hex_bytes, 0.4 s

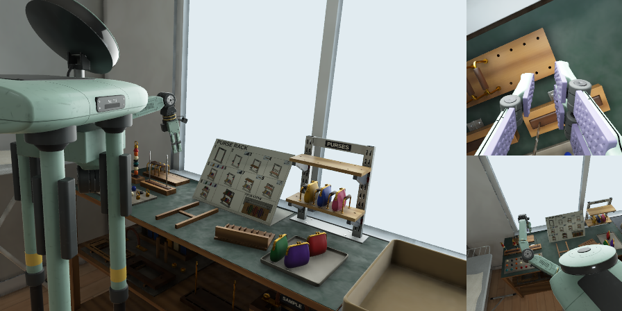R -261 381 1723, 18 97 17, 48 6 -87, 21. Base. Camera 1354, 1 23 97, 100 -6 0

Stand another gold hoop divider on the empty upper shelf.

697414A278798B74B8D32800800800
